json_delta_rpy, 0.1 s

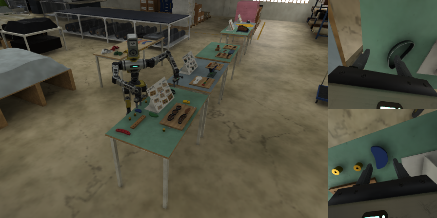R 531 -39 72, 0 0 -100, -70 72 0, 58. L 144 537 80, 0 0 -100, 65 -76 0, 69. Base. Camera 2502 -308 1313, -81 23 -54, 27 96 1

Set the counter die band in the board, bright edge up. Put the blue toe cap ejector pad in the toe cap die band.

{"right": {"position": {"x": 0.0, "y": -0.4, "z": -5.1}}, "left": {"position": {"x": 9.8, "y": -16.7, "z": -3.8}, "rotation": {"roll": 0.0, "pitch": 0.1, "yaw": -5.1}}}
